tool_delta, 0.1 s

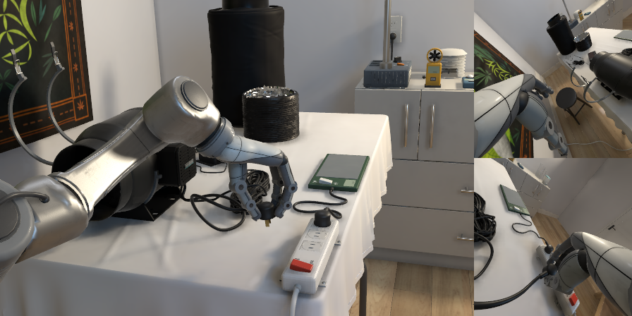R 32 358 835, 15 99 2, 92 -15 35, 19, tips 15 31 134, 25 67 135, 6 66 136, -11 61 131. L -586 45 1046, 0 100 0, -33 0 -94, 104, tips 9 10 133, 25 -112 135, 6 -113 135, -11 -113 131. Camera 1184, -1 31 95, 100 5 0

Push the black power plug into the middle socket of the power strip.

R487546506508504506485t503531488i497480492m500490496r500500500 L500500500500500500500
